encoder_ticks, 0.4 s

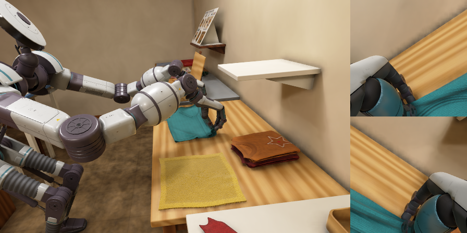R joints 109 31 -68 78 45 -70 45, 985 -145 50, 6 0 -100, 100 -1 6, 0, tips 23 53 151, 31 70 154, 6 68 153. L joints 92 27 -34 78 32 -78 24, 983 228 52, 6 -1 -100, -100 0 -6, 0, tips 24 -51 151, 30 -71 154, 6 -68 153. Torso joints 289. Base. Camera 763 -1008 493, 5 92 -40, 99 -8 -7
3284,2406,1279,2933,2559,1255,2561,0,23,53,151,31,70,154,6,68,153,3092,2351,1661,2939,2408,1156,2321,0,24,-51,151,30,-71,154,6,-68,153,289,0,0,2048

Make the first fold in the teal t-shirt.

3292,2371,1273,2849,2579,1282,2522,0,24,70,144,29,56,149,6,64,151,3119,2322,1653,2852,2410,1181,2291,0,25,-70,144,29,-57,149,6,-64,151,289,0,0,2048
